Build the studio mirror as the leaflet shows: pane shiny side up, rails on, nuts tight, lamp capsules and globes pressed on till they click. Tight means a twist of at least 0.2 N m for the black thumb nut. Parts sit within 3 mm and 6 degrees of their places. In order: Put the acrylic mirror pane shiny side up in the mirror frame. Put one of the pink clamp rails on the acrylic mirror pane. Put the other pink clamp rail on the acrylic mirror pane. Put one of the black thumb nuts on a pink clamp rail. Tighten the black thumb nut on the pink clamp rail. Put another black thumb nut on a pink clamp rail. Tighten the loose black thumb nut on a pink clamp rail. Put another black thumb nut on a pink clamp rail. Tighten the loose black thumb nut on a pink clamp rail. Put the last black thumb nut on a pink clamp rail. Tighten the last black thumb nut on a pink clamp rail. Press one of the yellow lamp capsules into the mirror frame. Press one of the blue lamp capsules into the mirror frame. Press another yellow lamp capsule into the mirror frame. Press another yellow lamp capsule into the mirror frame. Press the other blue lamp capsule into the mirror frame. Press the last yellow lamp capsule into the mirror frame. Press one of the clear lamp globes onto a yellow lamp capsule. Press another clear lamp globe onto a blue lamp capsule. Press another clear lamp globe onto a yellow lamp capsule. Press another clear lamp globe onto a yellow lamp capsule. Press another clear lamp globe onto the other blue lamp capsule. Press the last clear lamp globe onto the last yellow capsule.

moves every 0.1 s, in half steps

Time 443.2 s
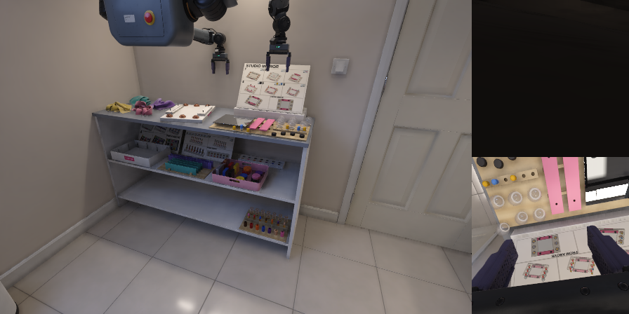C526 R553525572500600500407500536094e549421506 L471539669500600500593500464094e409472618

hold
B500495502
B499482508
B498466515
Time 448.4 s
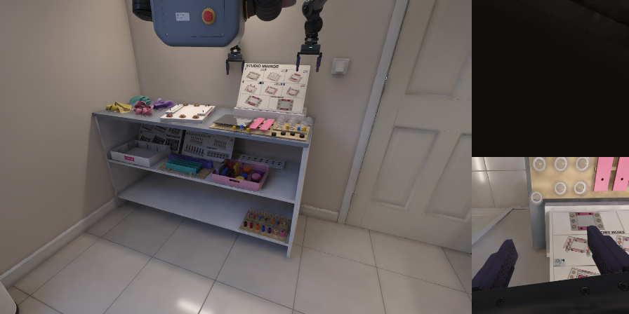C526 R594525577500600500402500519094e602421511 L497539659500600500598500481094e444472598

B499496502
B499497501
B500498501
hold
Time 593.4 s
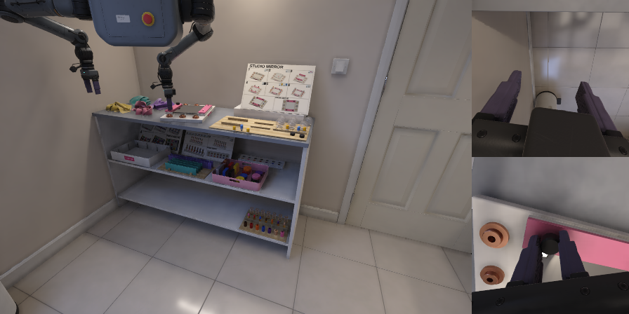C526 R391589615500600500479500598025e451477618 L284562597500600500586500448076e252461540

R500502500502608501500
R500502500502608501500
R500502500500608500500
R500502500500608500500
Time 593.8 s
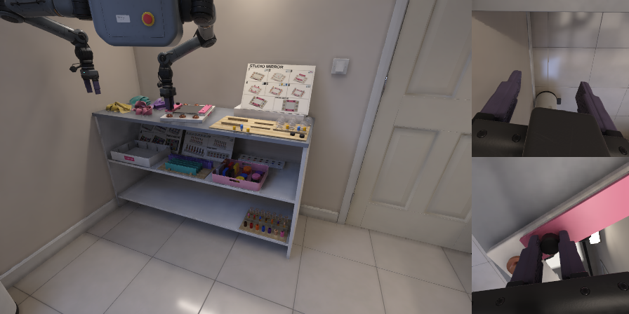C526 R391589615500600500558500582025e455485616 L284562597500600500586500448076e252461540

R500502500500608500500
R500502500500608500500
R500502500500608500500
R500502500500608500500e503510495
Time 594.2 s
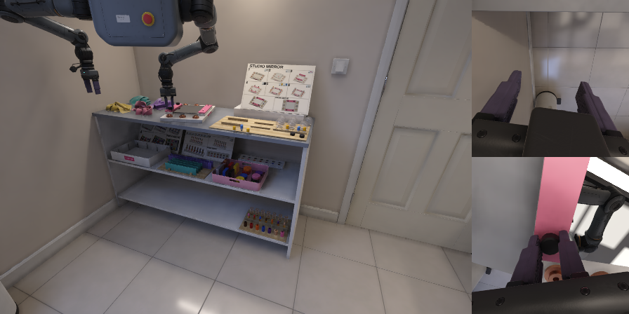C526 R391589615500600500599500513025e459493613 L284562597500600500586500448076e252461540

R500502500501608498500e497500500
R500502500501608498500e497500500
R500502500500608500500e497498500
R500502500500608500500e498500499
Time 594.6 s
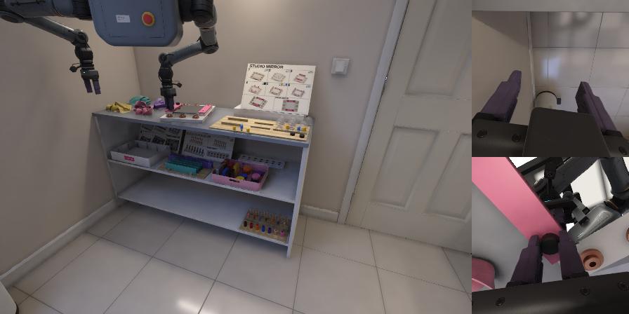C526 R391589615500600500577500436025e458492613 L284562597500600500586500448076e252461540

R500502500501608498500e498504499
R500502500501608498500e500506497
R500502500500608500500e497498500
R500502500500608500500e500500500
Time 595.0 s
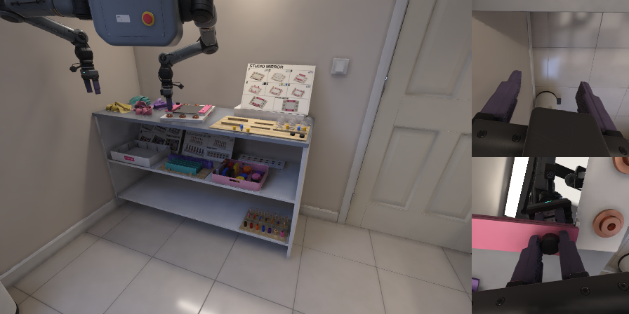C526 R391589615500600500506500400025e458492613 L284562597500600500586500448076e252461540

R500502500500608500500e500500500
R500502500500608500500e499498502
R500502500500608500500e500502500
R500502500500608500500
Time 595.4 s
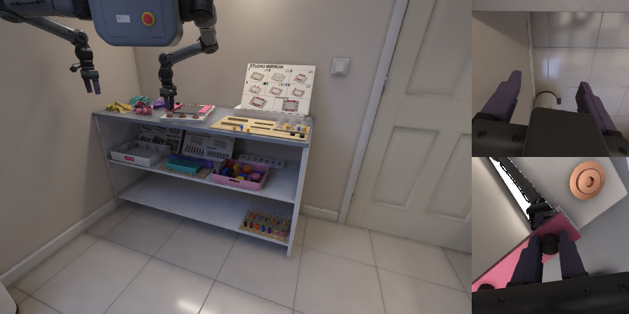C526 R391589615500600500431500428025e458492613 L284562597500600500586500448076e252461540

R500502500501608498500
R500500500501600498500
R500500500500562500500
R500500500500522500500
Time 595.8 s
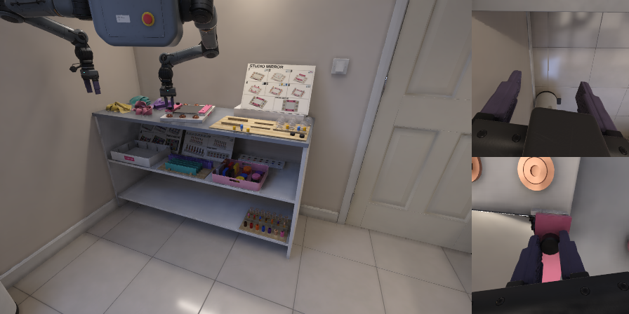C526 R391589615500600500401500487025e460498610 L284562597500600500586500448076e252461540

hold
hold
R500500500500500500510
R500500500500500500508
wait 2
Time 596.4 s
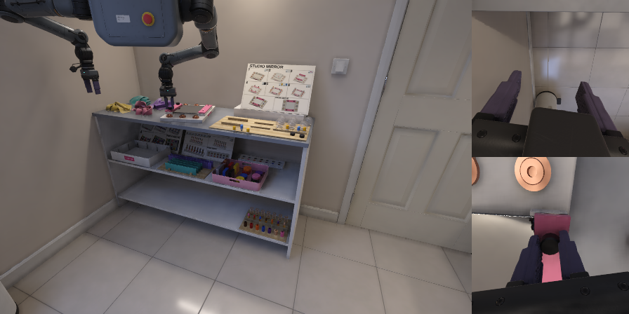C526 R391589615500600500401500489025e460498610 L284562597500600500586500448076e252461540

hold
hold
R500500500500492500500e497492505
R500500500500454500500e496482509
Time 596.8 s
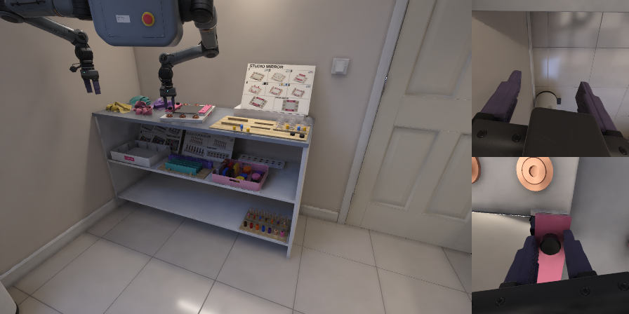C526 R391589615500600500402500482035e460498610 L284562597500600500586500448076e252461540

R500500500500414500500
R500500500500396500500
R498500499500392500500e490466515
R499500502500392500500
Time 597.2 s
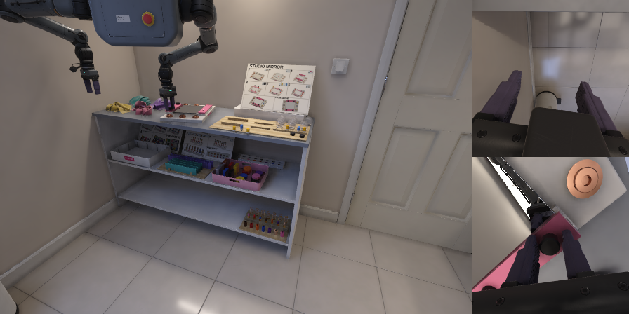C526 R391589615500600500435500424033e458492613 L285562597500600500586500448076e252461540

R499500502500392500500
R500500500500392500500
R501498498500392500500e484462513
R500498500500392500500
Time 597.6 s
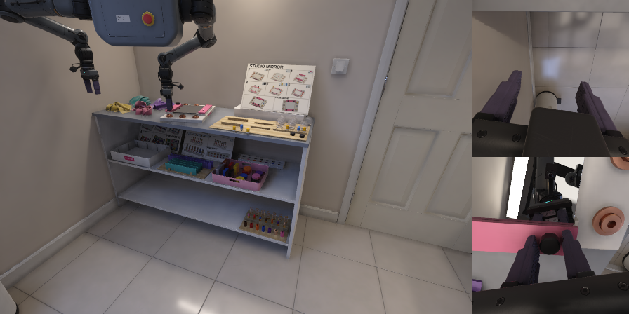C526 R391589615500600500512500401033e455484616 L284562597500600500586500448076e252461540

R500500500498392499500
R500500500498394499500
R500500500500394500500e480458508
R500500500500392500500
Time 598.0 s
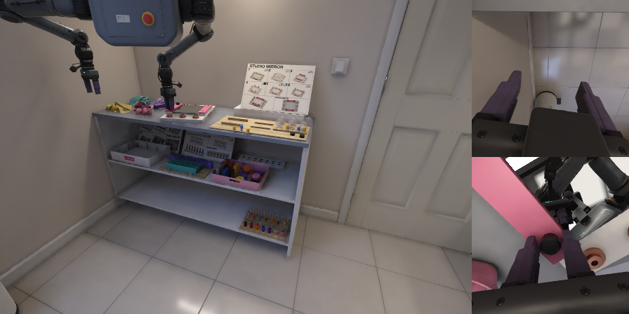C526 R391589615500600500586500450033e450476618 L285562597500600500586500448076e252461540

R500500500500392500500
R500500500500392500500e489482502
R502498501500392500500e504500501
R500500500498392499500e506506499
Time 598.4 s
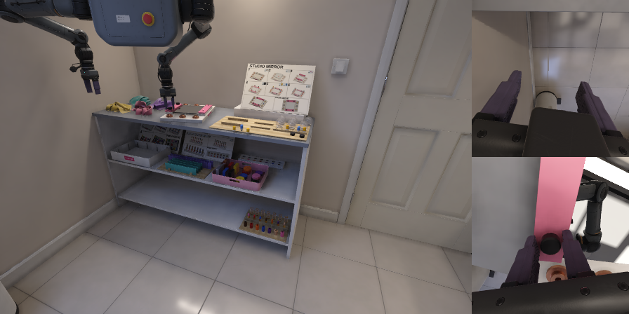C526 R391589615500600500596500529033e448472618 L285562597500600500586500448076e252461540

R500500500498392499500e500498500
R500500500499392502500e502496501
R502500501500392500500e504498501
R500500500500392500500e500498500
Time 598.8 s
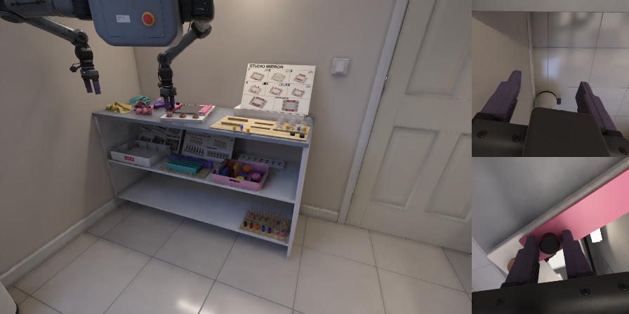C526 R391589616500600500552500585033e448472618 L285562597500600500586500448076e252461540

R498500499500394500500e500498500
R500500500500394500500e503502500
R500500500500392500500e503504500
R500500500500392500500e497496500
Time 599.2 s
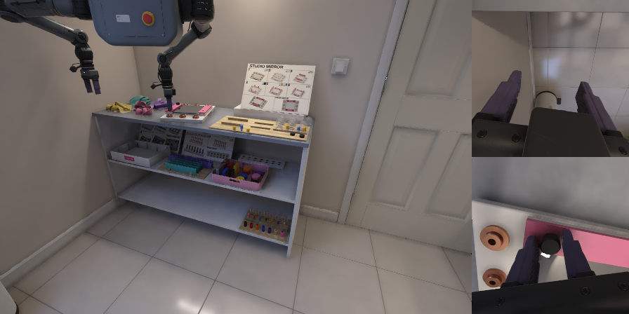C526 R391589615500600500464500593033e448472618 L284562597500600500586500448076e252461540

R500500500498392499500e497496500
R500500500498392499500
R500500500500400500500
R500500500500438500500
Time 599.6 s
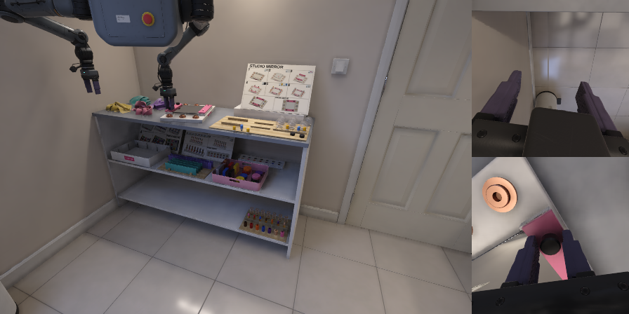C526 R391589615500600500410500543033e445469618 L284562597500600500586500448076e252461540

R500500500500478500500
hold
R500500500500502500467
hold
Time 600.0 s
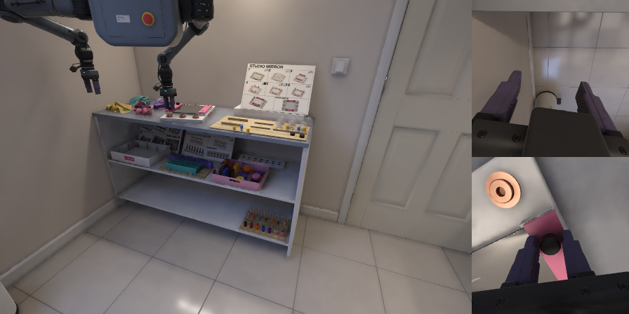C526 R391589615500600500408500540033e444468618 L284562597500600500586500448076e252461540

hold
hold
hold
hold
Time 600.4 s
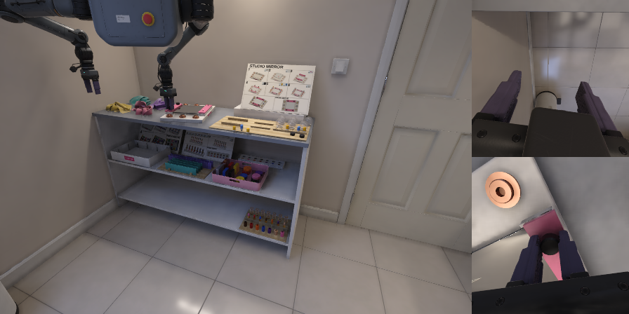C526 R391589615500600500408500540025e444468618 L284562597500600500586500448076e252461540

R500500500500506500500
R500500500500544500500
R500500500500586500500
R500500500500604500500
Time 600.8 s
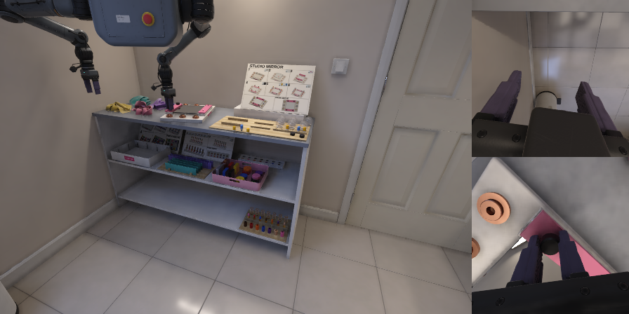C526 R391589615500600500434500575025e447471618 L284562597500600500586500448076e252461540

R500500500500606500500
R500500500500608500500
R500500500500608500500
R500500500502606501500
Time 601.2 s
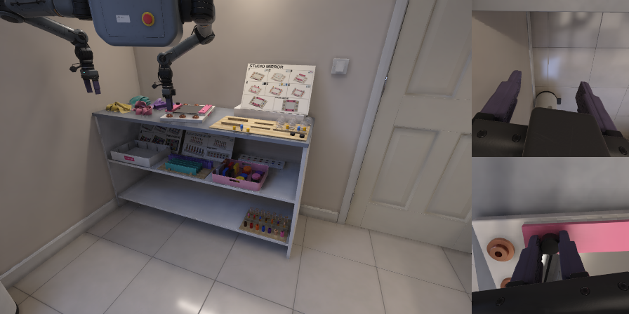C526 R391589615500600500510500600025e452480617 L284562597500600500586500448076e252461540

R500500500502606501500
R500500500502608501500
R500500500500608500500
R500500500500608500500
